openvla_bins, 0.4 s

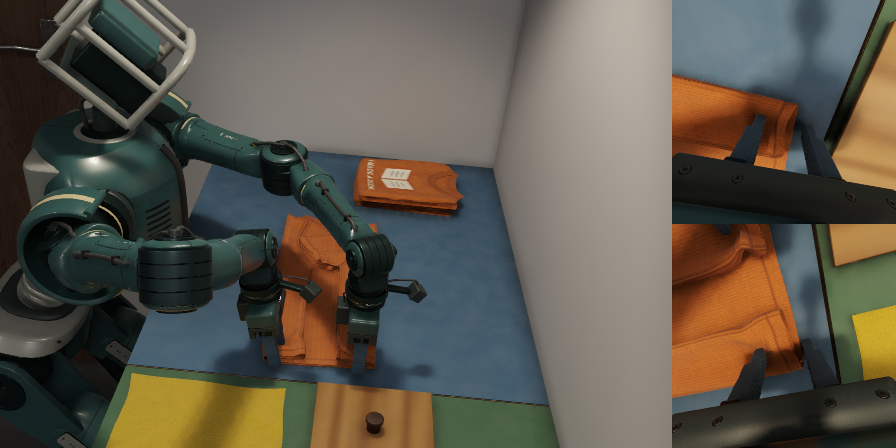R -101 212 1367, 13 83 54, -7 55 -83, 44. L 39 223 1363, -7 83 55, -7 54 -84, 44. Base. Camera 1708, 8 -85 -51

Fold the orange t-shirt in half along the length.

128 128 128 128 128 128 102 128 126 133 134 129 127 103 128 128 128
